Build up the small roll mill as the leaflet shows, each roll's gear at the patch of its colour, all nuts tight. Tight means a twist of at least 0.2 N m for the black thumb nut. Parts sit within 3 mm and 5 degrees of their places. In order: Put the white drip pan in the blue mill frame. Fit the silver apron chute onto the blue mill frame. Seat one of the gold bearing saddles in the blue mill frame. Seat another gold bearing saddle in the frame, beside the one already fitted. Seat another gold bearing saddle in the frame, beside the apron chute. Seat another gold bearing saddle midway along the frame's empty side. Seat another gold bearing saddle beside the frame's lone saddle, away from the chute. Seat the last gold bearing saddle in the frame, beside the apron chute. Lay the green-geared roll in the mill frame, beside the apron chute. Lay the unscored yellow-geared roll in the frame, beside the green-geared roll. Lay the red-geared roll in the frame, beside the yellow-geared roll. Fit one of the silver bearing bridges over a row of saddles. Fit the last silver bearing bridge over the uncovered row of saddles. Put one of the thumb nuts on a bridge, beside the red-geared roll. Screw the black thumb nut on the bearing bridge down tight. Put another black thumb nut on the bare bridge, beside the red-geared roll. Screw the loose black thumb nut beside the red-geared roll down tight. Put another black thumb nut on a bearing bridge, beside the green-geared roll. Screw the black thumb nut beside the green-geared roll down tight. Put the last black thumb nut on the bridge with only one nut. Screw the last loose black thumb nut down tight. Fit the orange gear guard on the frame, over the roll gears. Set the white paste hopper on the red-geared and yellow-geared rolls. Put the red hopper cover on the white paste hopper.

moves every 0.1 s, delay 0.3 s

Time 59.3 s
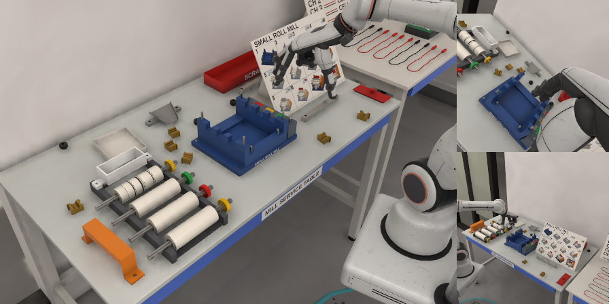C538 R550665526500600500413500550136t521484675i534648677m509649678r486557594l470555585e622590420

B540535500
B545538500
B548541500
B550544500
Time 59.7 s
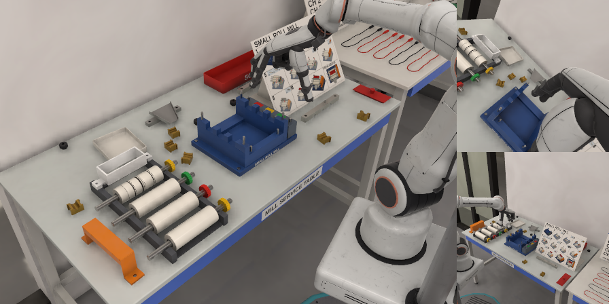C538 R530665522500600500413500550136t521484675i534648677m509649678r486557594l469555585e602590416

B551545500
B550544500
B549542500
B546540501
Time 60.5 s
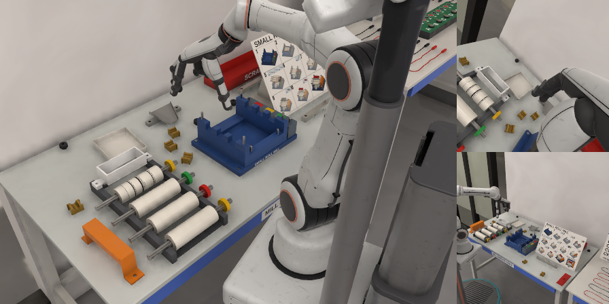C538 R474665512500600500413500550136t521484675i534648677m509649678r486557594l469555585e548590406

B517516500
B510509500
hold
hold
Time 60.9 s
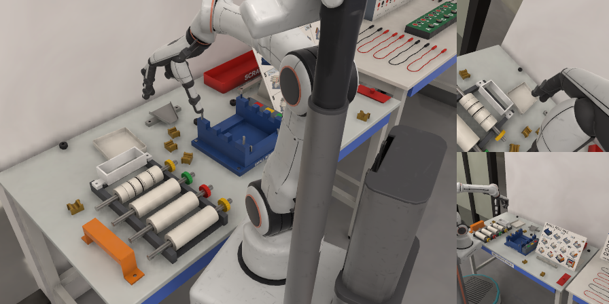C538 R460665509500600500413500550136t521484675i534648677m509649678r486557594l469555585e533590403

hold
hold
hold
R495505504500497500500t500501500i499500500m500499500
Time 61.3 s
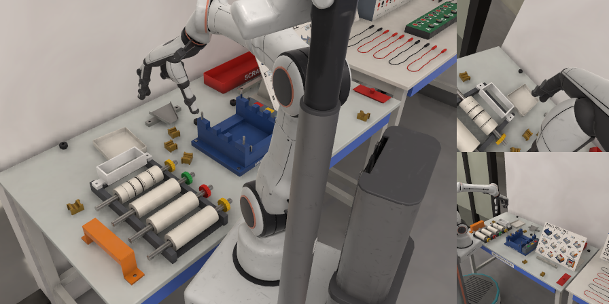C538 R459665509500600500413500550136t521484675i534648677m509649678r486557594l469555585e532590403

R490512509500492500500i499500500
R484521515500488500500i499500500
R479526518500485500500i501500500
R476529521500483500500i501500500
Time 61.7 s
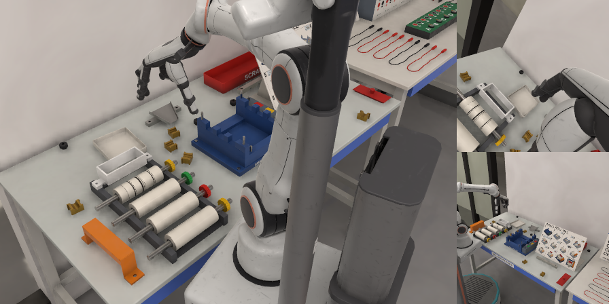C538 R457668511500600500411500545136t521485675i533648677m509649678r486557594l469555585e530589407

R475530522500482501500
R475531522500482501500
R474531522500482501500
R474531522500482502500
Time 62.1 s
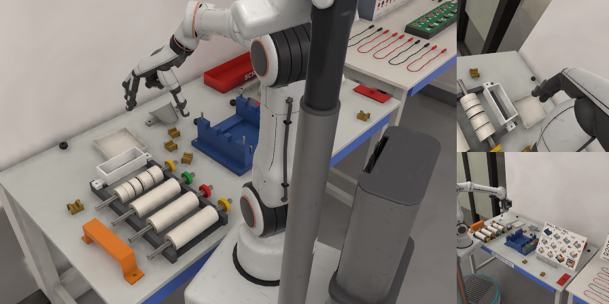C538 R447680519501600500402501521136t521485675i534648677m509648678r486557594l469555585e521588427

R475531522500482502500
R475531522501481501500
R474531522501481501500
R474531522500482501500
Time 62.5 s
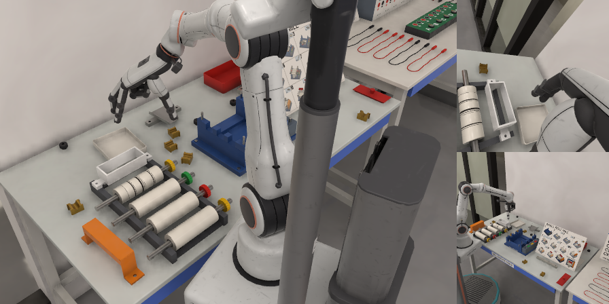C538 R435694529501600499400501493136t521485675i534648677m509648678r486557594l469555585e510593450

R475530522500482501500
R475530521501482501500
R476530521501483501500
R477528520501484501500
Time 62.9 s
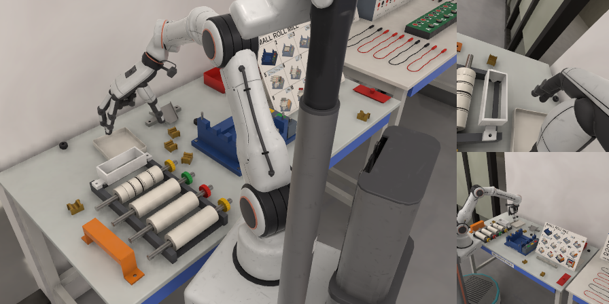C538 R424707539501600499406501465136t521485675i534648677m509648678r486557594l469555585e498606471

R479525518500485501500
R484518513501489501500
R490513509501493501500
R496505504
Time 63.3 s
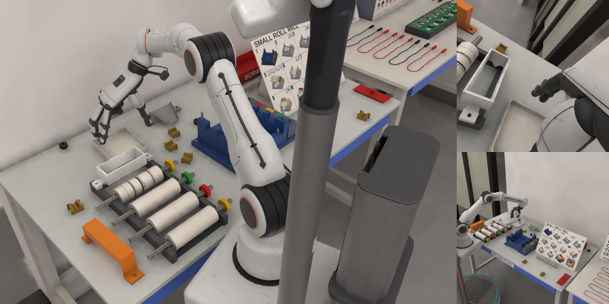C538 R413720548501600499419500442136t521485675i534648677m509648678r486557594l469555585e487626486

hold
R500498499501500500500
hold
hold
